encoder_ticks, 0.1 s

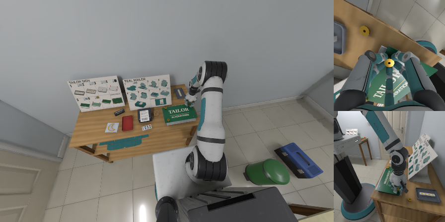R joints 17 54 88 0 37 -170, 623 -174 870, 0 0 -100, -89 45 0, 22, tips 0 -20 147, 19 -4 147, 10 16 147, -11 15 146, -18 -6 147. Torso joints 778. Base. Head -11 55. Camera 14 171 1713, 56 -11 -82, -20 -98 0
2244,2665,3053,2048,2472,112,22,0,-20,147,19,-4,147,10,16,147,-11,15,146,-18,-6,147,778,0,0,2048,1917,2676

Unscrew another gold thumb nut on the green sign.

2244,2665,3052,2047,2473,249,23,0,-20,146,19,-4,147,10,16,146,-10,16,146,-18,-5,147,778,0,0,2048,1918,2676
